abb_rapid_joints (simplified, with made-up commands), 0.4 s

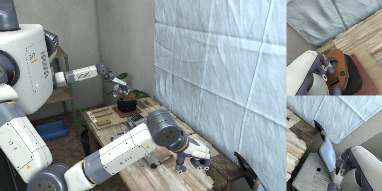R joints 36 24 -11 89 38 -81 -11, 648 -255 253, 4 1 -100, 92 40 5, 22, tips 16 21 107, 17 73 108, 6 44 74, -10 40 66, -22 39 60. L joints -26 32 35 107 39 -62 14, 369 545 120, 5 -12 -99, -87 -49 1, 18, tips 16 -21 107, 17 -65 108, 7 -44 64, -10 -43 57, -22 -41 52. Torso joints 661. Base. Camera 499 -807 764, 0 91 -42, 100 -1 0
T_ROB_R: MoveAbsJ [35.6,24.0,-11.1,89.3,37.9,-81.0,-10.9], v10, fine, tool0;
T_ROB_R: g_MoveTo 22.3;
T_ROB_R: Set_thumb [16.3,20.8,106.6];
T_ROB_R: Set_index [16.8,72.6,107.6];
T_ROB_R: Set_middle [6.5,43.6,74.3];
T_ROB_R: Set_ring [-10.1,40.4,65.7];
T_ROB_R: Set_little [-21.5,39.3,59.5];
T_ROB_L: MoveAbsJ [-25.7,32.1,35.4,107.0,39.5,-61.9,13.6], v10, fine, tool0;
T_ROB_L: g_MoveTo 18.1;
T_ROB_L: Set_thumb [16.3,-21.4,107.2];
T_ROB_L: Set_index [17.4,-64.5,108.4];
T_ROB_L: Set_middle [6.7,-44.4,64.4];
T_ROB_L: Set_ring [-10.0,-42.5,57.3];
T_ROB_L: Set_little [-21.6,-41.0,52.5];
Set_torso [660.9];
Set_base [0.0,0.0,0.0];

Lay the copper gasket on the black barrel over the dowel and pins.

T_ROB_R: g_MoveTo 22.6;
T_ROB_R: Set_thumb [16.3,20.8,106.5];
T_ROB_R: Set_index [16.8,72.4,107.6];
T_ROB_R: Set_middle [6.5,43.6,74.4];
T_ROB_R: Set_ring [-10.1,40.4,65.8];
T_ROB_R: Set_little [-21.3,39.3,59.6];
T_ROB_L: MoveAbsJ [-25.6,31.7,35.1,106.2,39.5,-60.8,13.1], v20, fine, tool0;
T_ROB_L: g_MoveTo 3.3;
T_ROB_L: Set_thumb [15.4,-23.3,105.9];
T_ROB_L: Set_index [18.5,-58.3,106.2];
T_ROB_L: Set_middle [6.7,-44.4,64.3];
T_ROB_L: Set_ring [-10.1,-42.8,57.1];
T_ROB_L: Set_little [-21.0,-40.2,53.4];
Set_base [-0.1,0.1,0.0];
